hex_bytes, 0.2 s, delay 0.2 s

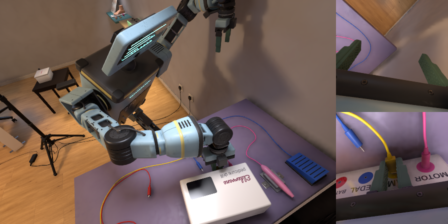R 114 636 304, 3 99 -15, 98 0 21, 17. L 222 342 787, 0 100 0, 55 0 83, 110. Base. Camera 681, -9 69 72, 99 13 0

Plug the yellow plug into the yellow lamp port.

8347FD7FC800800800FFF800800800800800800000800800800
